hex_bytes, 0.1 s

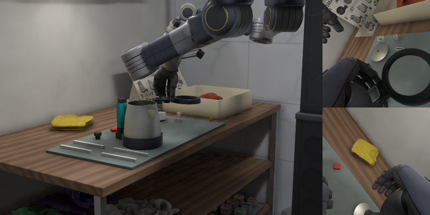R -12 204 1862, 0 100 0, -98 0 19, 41, tips 15 19 124, 21 75 126, 4 75 126, -12 75 122, -28 77 109. L 30 313 1749, -2 100 -2, 27 -1 -96, 33, tips 16 -23 124, 21 -71 125, 4 -71 125, -13 -70 122, -28 -68 109. Base. Camera 456, 0 20 98, 100 1 0

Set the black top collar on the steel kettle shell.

8008008008008008009058008008008008008008008008008008008008008008007718587BB8048088EFCE97F1803802800800800800800800800800800800800800800800800
